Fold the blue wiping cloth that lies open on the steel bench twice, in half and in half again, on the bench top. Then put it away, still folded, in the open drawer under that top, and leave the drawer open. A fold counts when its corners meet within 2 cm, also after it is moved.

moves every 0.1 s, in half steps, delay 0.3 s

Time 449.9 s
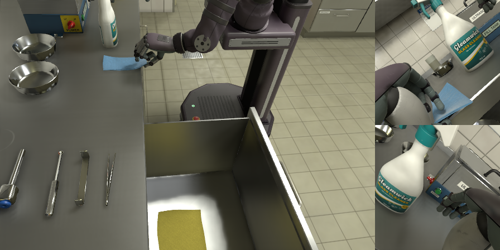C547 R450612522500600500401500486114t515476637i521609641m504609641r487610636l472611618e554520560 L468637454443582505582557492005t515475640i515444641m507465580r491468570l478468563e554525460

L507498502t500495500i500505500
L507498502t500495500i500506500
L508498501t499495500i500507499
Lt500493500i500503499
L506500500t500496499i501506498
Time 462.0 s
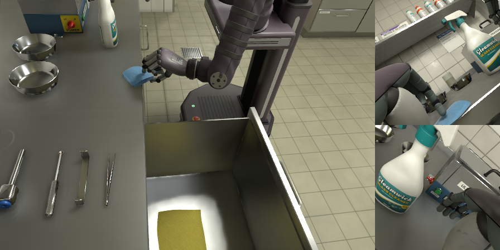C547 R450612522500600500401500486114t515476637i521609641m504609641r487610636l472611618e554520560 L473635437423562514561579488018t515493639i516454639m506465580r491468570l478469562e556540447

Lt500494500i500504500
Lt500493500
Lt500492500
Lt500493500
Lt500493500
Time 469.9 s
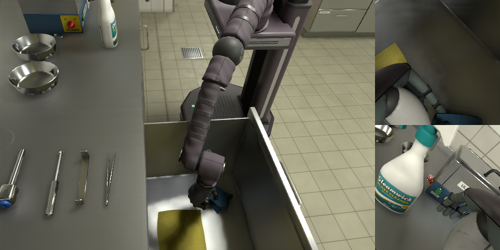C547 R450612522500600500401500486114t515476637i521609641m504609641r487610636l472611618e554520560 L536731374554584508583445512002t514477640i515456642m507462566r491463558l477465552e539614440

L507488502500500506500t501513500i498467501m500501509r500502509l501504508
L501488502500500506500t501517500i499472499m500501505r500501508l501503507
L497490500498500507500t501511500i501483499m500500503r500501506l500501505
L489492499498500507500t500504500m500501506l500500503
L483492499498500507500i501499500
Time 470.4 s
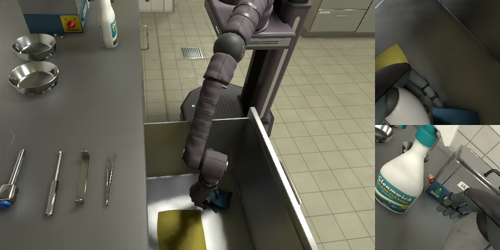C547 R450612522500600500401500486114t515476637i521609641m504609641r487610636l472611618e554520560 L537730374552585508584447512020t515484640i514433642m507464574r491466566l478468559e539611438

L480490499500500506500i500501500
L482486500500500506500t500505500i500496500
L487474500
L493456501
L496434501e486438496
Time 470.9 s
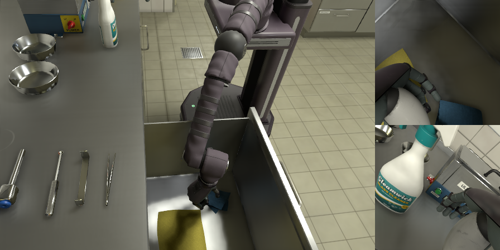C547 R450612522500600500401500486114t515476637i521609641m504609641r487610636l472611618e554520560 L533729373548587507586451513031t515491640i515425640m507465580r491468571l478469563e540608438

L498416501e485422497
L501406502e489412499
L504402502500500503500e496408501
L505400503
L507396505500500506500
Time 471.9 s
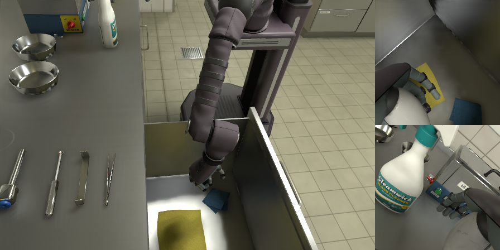C547 R450612522500600500401500486114t515476637i521609641m504609641r487610636l472611618e554520560 L533696374544590506589456513038t515496640i515421640m507465580r491468571l478469563e538576438

L518376508499498511500
L519372507499498514500
L521368509499500514500
L523364509500500516500
L525368510499500514500
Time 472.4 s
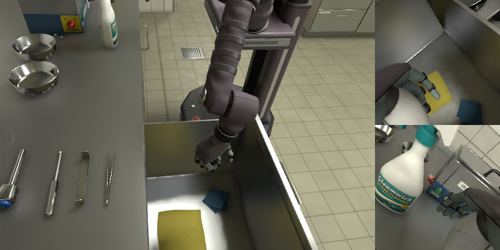C547 R450612522500600500401500486114t515476637i521609641m504609641r487610636l472611618e554520560 L535668375536593505592464514038t515496640i515421640m507465580r491468571l478469563e547550443

L518404508499500511500
hold
hold
hold
hold
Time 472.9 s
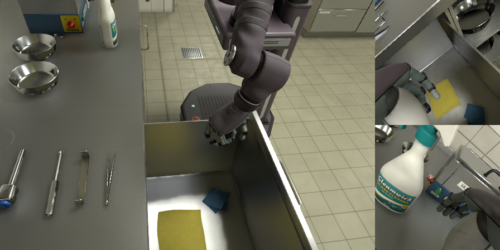C547 R450611522500600500401500486114t515476637i521609641m504609641r487610636l472611618e554520560 L539646376527596503595473514038t515496640i515421640m507465580r491468571l478469563e555536450

L500538500500500497500
L497578500500500494500e472548471
L494614500502500493500e463570460
L493620498501500492500
L494620500499500493500
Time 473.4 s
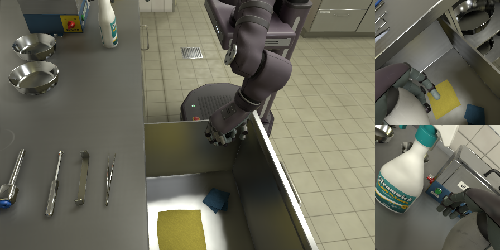C547 R450611522500600500401500486114t515476637i521609641m504609641r487610636l472611618e554520560 L538648376528596504595472514038t515496640i515421640m507465580r491468571l478469563e556536450

L496620498499500493500
L496620498500500494500
L493620498500500494500
L493620498499500493500
L494620500499500493500
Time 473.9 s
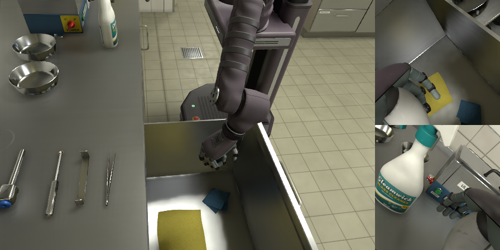C547 R450612522500600500401500486114t515476637i521609641m504609641r487610636l472611618e554520560 L537675375533594505593466514038t515496640i515421640m507465580r491468571l478469563e549552442

L493620498499500493500
L494612500499500493500
L497578500
L498538501
L500508500
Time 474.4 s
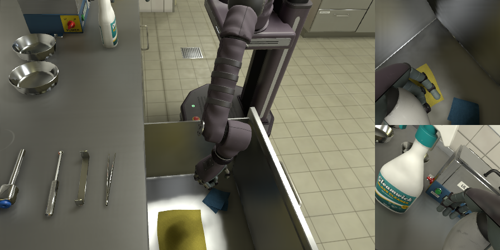C547 R450612522500600500401500486114t515476637i521609641m504609641r487610636l472611618e554520560 L536704375539592506591461514038t515496640i515421640m507465580r491468571l478469563e543578435

L501498502500500500500
hold
L501498502
hold
L500502503t500495500i500505500
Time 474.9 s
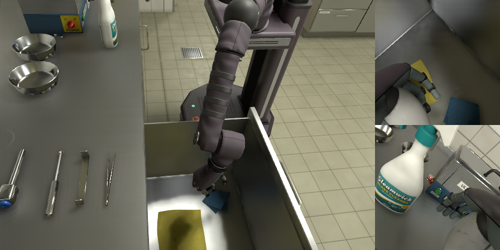C547 R450612522500600500401500486114t515476637i521609641m504609641r487610636l472611618e554520560 L536709374540591506590460514038t515496640i515421640m507465580r491468571l478469563e542583435

L498520507500504497500
L496542514501508492500t500499500i500500501
L494560518501510486500t500497500i500503500m500500499r500500499l500500499
L493566519501512486500t500499500i500501500m499500500l500499500
L490568519501512486500t500499500i500504499m500500499
L493564519500510487500t500495500i500508499m500500497r500500498l500499498
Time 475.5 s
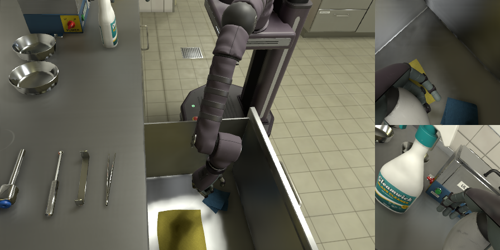C547 R450612522500600500401500486114t515476637i521609641m504609641r487610636l472611618e554520560 L535713376543590505590457511033t515492640i515423641m507465580r491468571l478469563e541586435

L496544514499508490500t500499500i500502500m501500500r500500501l500501500
L498522507t500501500i500497501m500500501r500500501l500501500
hold
Li500497500
hold
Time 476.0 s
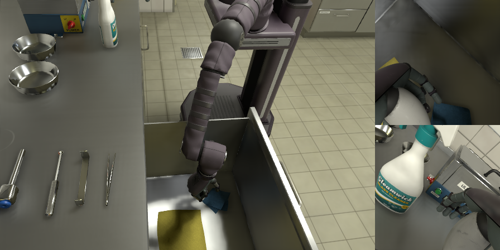C547 R450612522500600500401500486114t515476637i521609641m504609641r487610636l472611618e554520560 L534726379552586503585448504026t515488640i515430640m507465579r491468569l478468562e536600438

hold
L501502502
L501506502
L501510502
L501512502
L501512502
L501512502
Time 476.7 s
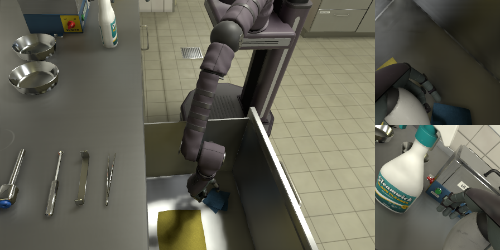C547 R450612522500600500401500486114t515476637i521609641m504609641r487610636l472611618e554520560 L534727379552585502585448504031t515491640i515425640m507465580r491468570l478469562e536602438

L501512502
L503512503
L503494503
L505492503i499496502
Li499495502
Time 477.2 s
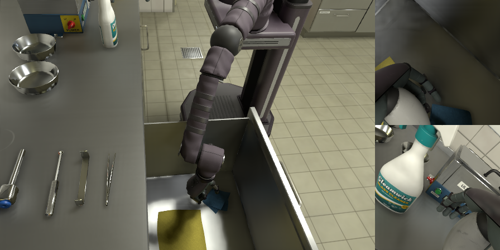C547 R450611522500600500401500486114t515476637i521609641m504609641r487610636l472611618e554520560 L534730379552586502586448504030t515491640i515427640m507465580r491468570l478469562e536605439

hold
hold
Li500497500
L504498499
L509498495i500497500
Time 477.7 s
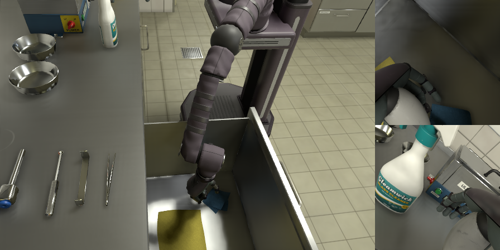C547 R450612522500600500401500486114t515476637i521609641m504609641r487610636l472611618e554520560 L534730379552586502585448504030t515491640i515426641m507465580r491468570l478469562e536604439

L515498490
L518498487
L518498487
L518498487
L518498487
L521498487
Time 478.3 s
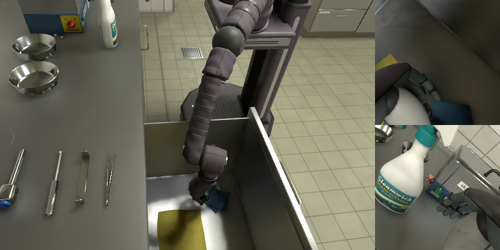C547 R450612522500600500401500486114t515476637i521609641m504609641r487610636l472611618e554520560 L536730377552586502586448504031t515491640i515425641m507465580r491468570l478469562e538605438

L519498489
L521498490i500499501
L520498493
L523500493
L519500497i499500500
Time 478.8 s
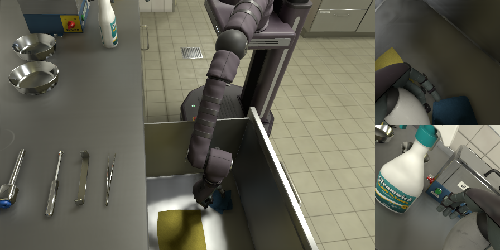C547 R450612522500600500401500486114t515476637i521609641m504609641r487610636l472611618e554520560 L540729374552586502586448504031t515491640i515424641m507465580r491468570l478469562e540607437

L511500498i500500499
hold
hold
hold
L507498502i500500501
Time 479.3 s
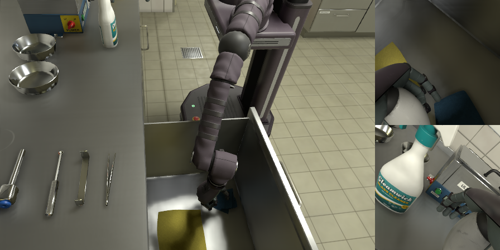C547 R450612522500600500401500486114t515476637i521609641m504609641r487610636l472611618e554520560 L543730372552586502586448504031t515491640i515425640m507465580r491468570l478469562e543608436

L514498501
L521498500
L524498500
L523498502
L523498502
L521498500
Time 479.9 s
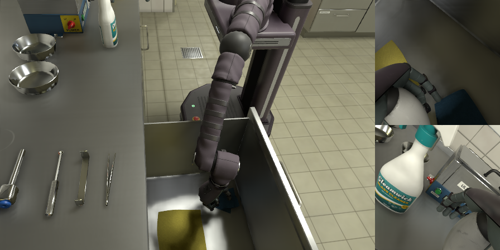C547 R450612522500600500401500486114t515476637i521609641m504609641r487610636l472611618e554520560 L545730372552586502585448504031t515491640i515426641m507465580r491468570l478469562e543608436

L521498500
L521498500i500499500
L521498500
L517498501i500499500
hold
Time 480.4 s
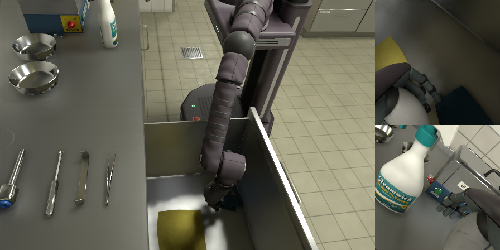C547 R450612522500600500401500486114t515476637i521609641m504609641r487610636l472611618e554520560 L549730372552586502586448504031t515491640i515426641m507465580r491468570l478469562e546607435

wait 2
L504498502
L507498502
L510498502
L511498501
L511498501
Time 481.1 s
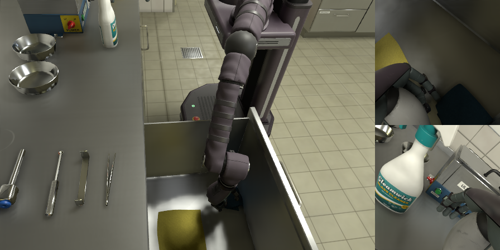C547 R450612522500600500401500486114t515476637i521609641m504609641r487610636l472611618e554520560 L552730372552586502585448504031t515491640i515425641m507465580r491468570l478469562e547606434

L510498499
hold
hold
hold
L498498501
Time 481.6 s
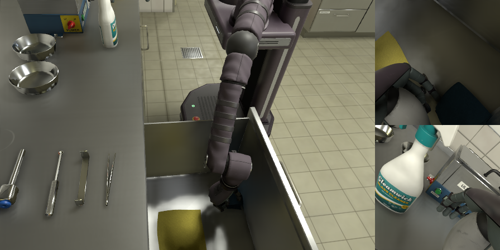C547 R450612522500600500401500486114t515476637i521609641m504609641r487610636l472611618e554520560 L554730372552586502585448504031t515491640i515425641m507465580r491468570l478469562e548606434

L494498502
L489496502i500501500
L484494500
L480490499
L476484497
L471466494
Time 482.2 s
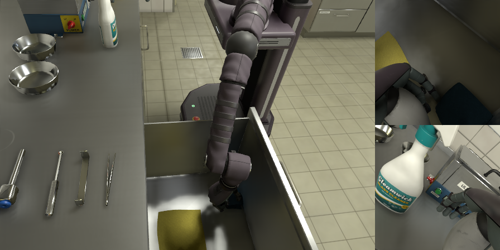C547 R450612522500600500401500486114t515476637i521609641m504609641r487610636l472611618e554520560 L553730372552586502585448504031t515491640i515426641m507465580r491468570l478469562e548606434

L470444489i500499500
L473422484
L477410480
L483414478
L489428481
